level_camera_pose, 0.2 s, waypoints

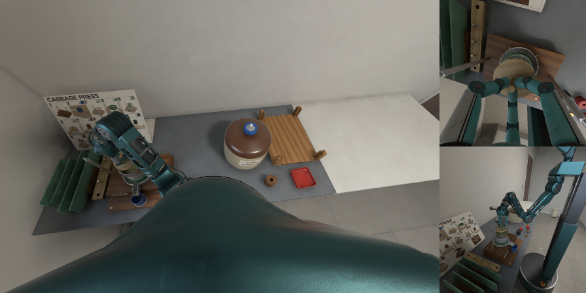R -394 531 259, -18 98 2, 97 19 -14, 11, tips 0 -15 152, 11 6 152, -12 7 152. Base. Camera 749, 0 87 50, 100 0 0
R402633315482598502597519486011t500500500i500500500m500500500 B500500500

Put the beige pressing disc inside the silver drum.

R401636313481598501597519488000t500508496i493496496m513496493
